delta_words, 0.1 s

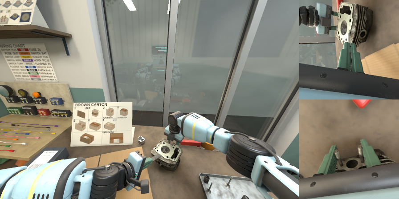R 149 531 482, -1 100 1, 76 1 -65, 47. L -2 426 299, 59 48 65, -31 88 -37, 1. Base. Head -7 23. Camera 569, 0 39 92, 100 0 0

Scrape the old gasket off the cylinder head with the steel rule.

R right 1 up 1 away 1 tipaway 0 close 10 L right 36 up 5 away 33 tipnear 2 tipleft 1 close 1 B500500500 E501500
